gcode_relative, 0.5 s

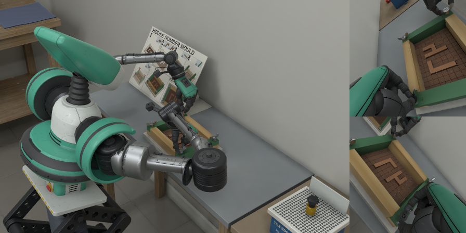R 401 -106 84, -10 -3 -99, 96 27 -11, 11, tips 15 29 124, 15 65 125, 6 44 75, -10 41 66, -22 39 59. L 571 99 86, -2 10 -99, -22 97 11, 0, tips 17 -42 122, 16 -57 124, 6 -45 63, -10 -43 57, -21 -42 51. Base. Camera -400 -1175 1089, 49 68 -55, 81 -59 0

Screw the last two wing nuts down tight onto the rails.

T1 G91 G1 X0.2 Y0.5 Z14.3 A0.1 B-0.4 C27.1 S0.0
T1 M100 (thumb) 0.4 4.6 -0.6
T1 M100 (index) 0.8 -4.4 -0.7
T1 M100 (middle) 0.1 0.2 -2.3
T1 M100 (ring) 0.0 0.3 -1.7
T1 M100 (little) 0.9 0.2 -1.9
T2 G91 G1 X-1.0 Y-0.8 Z12.0 A-0.4 B0.1 C-31.1 S0.0
